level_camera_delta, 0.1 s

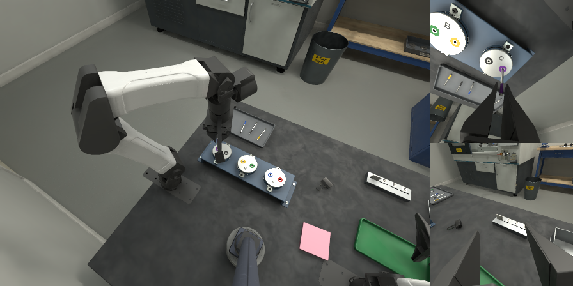R 542 505 125, -5 27 96, 99 -14 9, 75. L 11 522 361, 3 97 25, -99 0 14, 14. Camera 633, 0 83 56, 100 0 0

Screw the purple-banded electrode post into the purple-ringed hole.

R500500500500500500500 L500499500500453500500
